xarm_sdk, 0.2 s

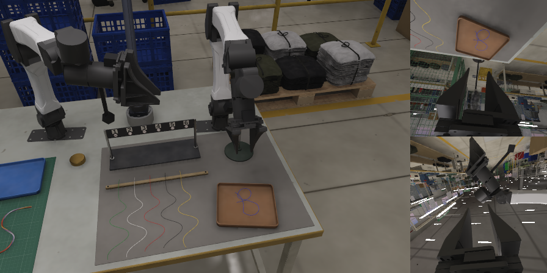R 361 102 1145, 4 99 -15, -100 3 -4, 38. L 364 326 961, 55 5 -84, -6 100 2, 38. Camera 1010 169 1581, -75 6 -66, 8 100 0
right.set_servo_cartesian([360.6, 102.5, 1144.7, -164.0, 80.9, -75.9])
right.set_gripper_position(431)
left.set_servo_cartesian([364.0, 326.5, 961.3, 178.4, 33.2, -177.5])
left.set_gripper_position(431)

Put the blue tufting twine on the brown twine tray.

finish()
